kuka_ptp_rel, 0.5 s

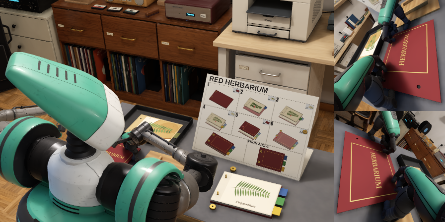R joints 71 -1 -86 70 52 -44 19, 495 220 0, 5 8 -100, 54 84 9, 31, tips 13 14 107, 16 78 107, 6 44 75, -10 40 66, -22 39 60. L joints 67 79 -82 86 129 -42 -70, 487 387 0, 6 -7 -100, -62 78 -9, 31, tips 13 -15 107, 16 -78 107, 6 -44 74, -10 -40 66, -22 -39 59. Torso joints 237. Base. Camera -571 -680 1131, 69 46 -56, 52 -85 -7

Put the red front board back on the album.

R: PTP_REL {A1 2.74, A2 1.15, A3 -0.10, A4 3.14, A5 1.37, A6 -1.90, A7 1.75}
R: GRIP(28.3)
R: SET_thumb({thumb_x 2.3, thumb_y 1.4, thumb_z -0.8})
L: PTP_REL {A1 1.89, A2 2.10, A3 0.92, A4 2.66, A5 -1.83, A6 -1.75, A7 3.17}
L: GRIP(28.1)
L: SET_thumb({thumb_x 1.7, thumb_y -1.4, thumb_z -0.7})
